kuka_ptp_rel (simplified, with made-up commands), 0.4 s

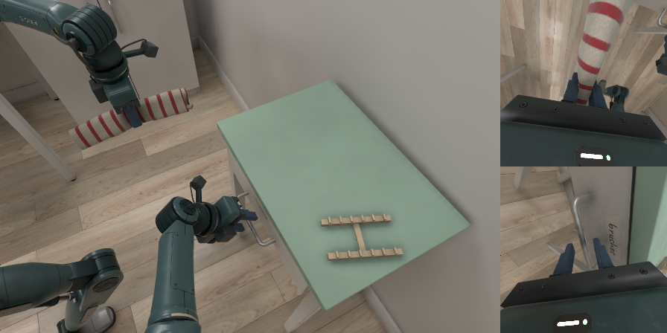R joints 72 13 -104 81 -148 65 1, 579 -23 33, 65 -3 -76, 76 -2 65, 36. L joints 100 54 -97 107 -85 89 -126, 444 241 212, 1 1 -100, 1 -100 -1, 18. Torso joints 264. Base. Camera 462 -280 705, 25 49 -84, 88 -47 -1

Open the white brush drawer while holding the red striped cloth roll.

R: PTP_REL {A1 -0.64, A2 -0.65, A3 -0.14, A4 -2.31, A5 -0.16, A6 -1.49, A7 -0.54}
L: GRIP(0.2)
